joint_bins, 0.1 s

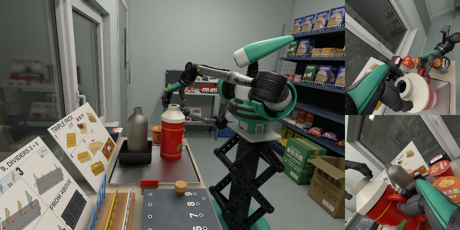R joints -2 17 -7 121 69 -40 38, 466 -45 159, 12 98 -13, 99 -12 0, 4, tips 15 38 125, 21 56 125, 4 56 125, -12 57 122, -28 59 109. L joints 117 45 -96 108 99 -59 15, 475 42 285, 0 1 -100, -65 76 1, 72, tips 15 -4 124, 21 -90 125, 4 -90 125, -13 -91 122, -27 -91 109. Torso joints 281. Base. Camera 702 979 519, -22 -93 -28, -98 21 6

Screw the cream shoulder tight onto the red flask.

128 128 128 128 128 128 128 7 128 128 128 128 128 128 128 128 128 128 128 128 128 128 128 136 120 122 133 109 114 182 192 128 128 128 128 128 128 128 128 128 128 128 128 128 128 128 128 128 128 128
